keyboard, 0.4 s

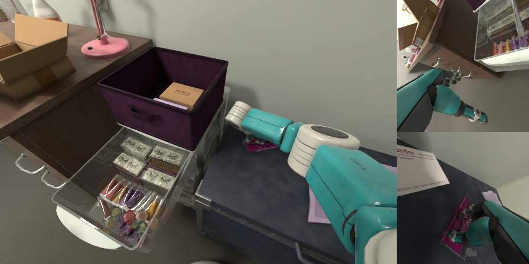R 191 441 344, 2 100 0, 99 -2 16, 15, tips 10 13 82, 10 48 83, 4 29 49, -7 26 44, -14 26 40. L -351 327 19, 0 100 0, 39 0 -92, 63, tips 10 8 81, 14 -69 82, 3 -70 83, -8 -70 80, -19 -69 68. Camera 454, 0 75 66, 100 0 0

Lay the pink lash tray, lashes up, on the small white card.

R> a1 r5 x3 middle 0 0 -2 ring 0 0 -1
